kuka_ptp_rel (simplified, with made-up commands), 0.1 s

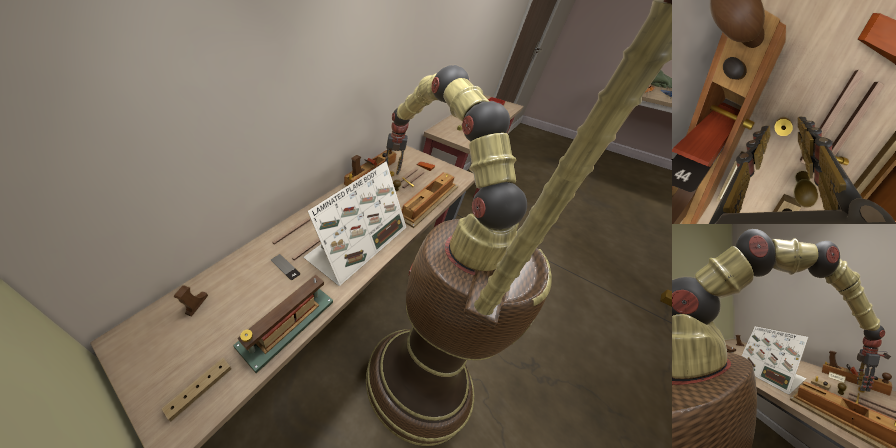R joints 49 47 25 60 0 46 -156, 513 -550 46, 0 -1 -100, -95 -30 0, 45. Torso joints 348. Base. Camera 105 758 914, 35 -63 -69, -86 -51 2

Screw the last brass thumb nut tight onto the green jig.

PTP_REL {A1 -0.02, A2 0.39, A3 0.08, A4 -0.17, A5 -0.01, A6 -0.31, A7 0.03}
